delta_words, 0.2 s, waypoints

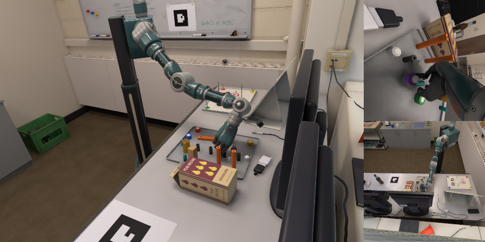R 113 661 866, -34 90 25, -42 9 -90, 14, tips 15 27 124, 15 67 125, 6 44 74, -10 40 66, -22 40 60. Base. Camera 1420, -5 49 87, 99 10 0

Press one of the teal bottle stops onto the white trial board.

R down 2 tipaway 0 open 1t500500500i500500500m500500499r500500500l501500499 B500500500
